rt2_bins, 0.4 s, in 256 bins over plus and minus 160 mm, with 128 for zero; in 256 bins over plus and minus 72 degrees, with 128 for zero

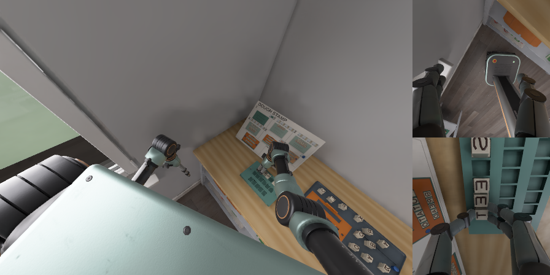R 565 -160 41, -1 -1 -100, -88 47 0, 18, tips 0 -18 146, 12 18 147, -12 18 146. L 321 291 154, 0 0 -100, 0 -100 0, 126, tips 0 75 145, 12 -74 147, -12 -74 147. Base. Camera 120 29 844, 54 23 -81, 39 -92 0

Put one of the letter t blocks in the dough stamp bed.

0 128 128 128 128 128 128 207 128 122 129 128 134 129 128 133 129 128 128 128 128 128 128 0 128 128 128 128 128 128 128 128 128 128 128 128
